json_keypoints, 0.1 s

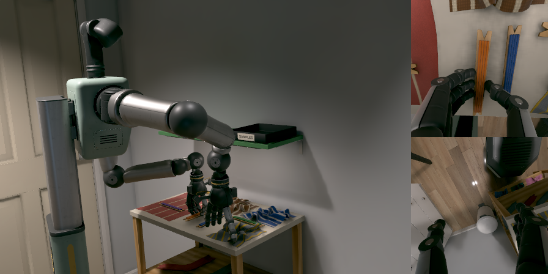R 348 -369 148, 0 0 -100, 0 100 0, 126, tips 0 -75 145, 23 74 147, 0 74 147, -23 74 147. L 456 99 37, 0 -1 -100, 31 -95 1, 16, tips 0 18 145, 23 -16 146, 0 -16 146, -23 -16 146. Base. Camera -218 -1583 701, 39 90 -18, 91 -41 -6
{"right": {"points": [348.5, -368.7, 267.8, 348.2, -441.6, 147.7, 348.3, -295.5, 148.0], "thumb": [0.0, -75.3, 145.1], "index": [23.0, 73.6, 146.8], "middle": [0.0, 73.6, 146.7], "ring": [-23.0, 73.6, 146.8]}, "left": {"points": [455.8, 100.0, 157.4, 461.8, 82.2, 37.5, 450.5, 116.5, 37.3], "thumb": [0.0, 17.8, 144.8], "index": [23.0, -15.9, 146.1], "middle": [0.0, -16.0, 146.4], "ring": [-23.0, -15.8, 146.1]}, "base": [0.0, 0.0, 0.000]}

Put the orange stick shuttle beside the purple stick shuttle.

{"right": {"points": [348.4, -368.6, 267.7, 348.3, -441.5, 147.6, 348.4, -295.4, 147.8]}, "left": {"points": [453.9, 108.0, 165.3, 456.7, 97.0, 45.3, 451.2, 118.0, 45.2], "thumb": [0.0, 10.0, 142.1], "index": [23.0, -11.7, 144.7], "middle": [0.0, -12.7, 145.5], "ring": [-23.0, -11.6, 144.7]}}
